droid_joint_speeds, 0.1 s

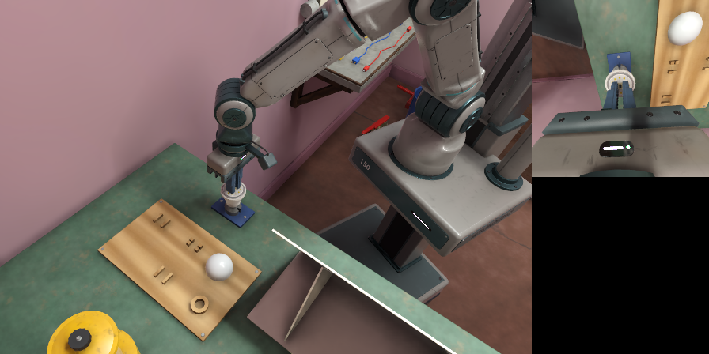R joints -5 33 -25 107 19 44 -142, 531 -120 96, 0 0 -100, 93 37 0, 8. Torso joints 494. Camera 791 342 738, -39 -53 -75, -85 52 9

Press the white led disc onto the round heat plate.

[0.00, -0.06, -0.01, 0.00, -0.04, 0.05, 0.02, 1.00, 0.000]
